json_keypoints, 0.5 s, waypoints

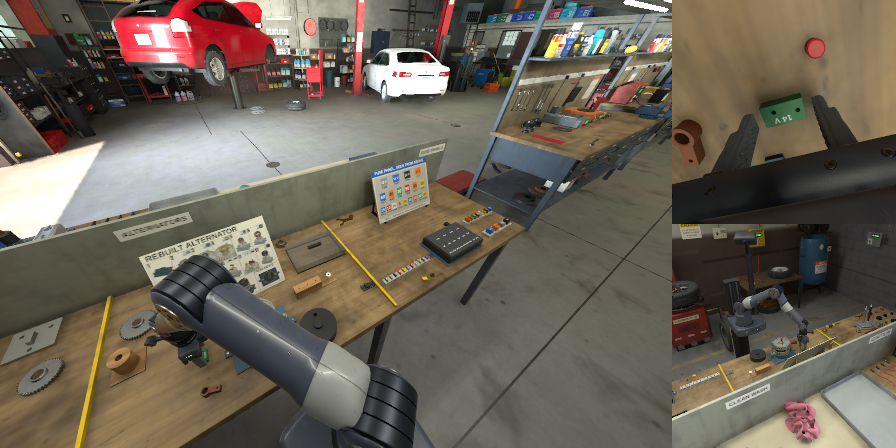R 499 342 28, 0 0 -100, 100 2 0, 58. Base. Camera 16 112 821, 67 -39 -63, -50 -87 0
{"arm": {"points": [498.9, 342.0, 147.9, 459.7, 341.6, 28.0, 537.6, 342.8, 27.8]}, "base": [0.0, 0.0, 0.000]}

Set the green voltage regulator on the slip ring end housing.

{"arm": {"points": [498.0, 341.9, 135.2, 458.8, 341.5, 15.3, 536.6, 342.3, 15.1]}}
